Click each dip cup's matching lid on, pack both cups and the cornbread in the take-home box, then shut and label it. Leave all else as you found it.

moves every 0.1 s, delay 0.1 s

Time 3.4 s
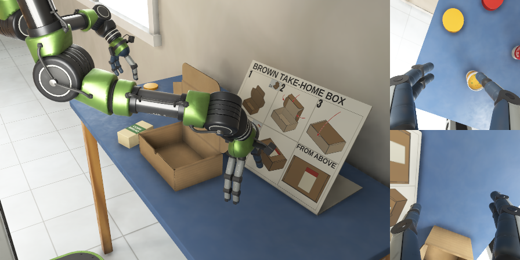C530 R530652463512599502445509417126t500425646i512574647m488574647e430579458 L426650640512598513579499439079t500548646i512452647m488452647e364580569

L445515554492487508500
L446514553492487508500
L448514551492488508500
L455511543493490507500
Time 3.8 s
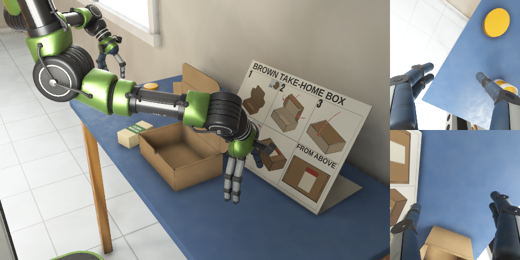C530 R530652463512599502445509417126t500425646i512574647m488574647e430579458 L409655656503600505587500450079t500548646i512452647m488452647e366577583

L465508533495492505500
L478505520
hold
hold
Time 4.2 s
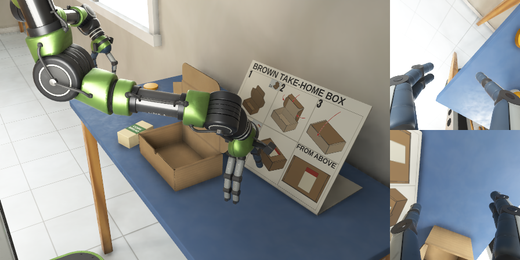C530 R530652463512599502445508417126t500425646i512574647m488574647e430579458 L400658665499600501590501456079t500548646i512452647m488452647e366573593

hold
hold
hold
B501500499
